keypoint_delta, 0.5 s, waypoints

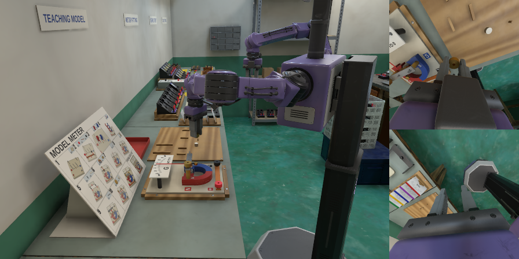R 306 314 1566, 0 100 0, 93 0 -37, 35. L -3 443 1133, 0 100 1, 63 0 78, 26. Base. Camera 558, -1 35 94, 100 2 0

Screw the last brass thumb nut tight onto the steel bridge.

R501500500499500500499500500 L476485373467499498536499499 B500500500
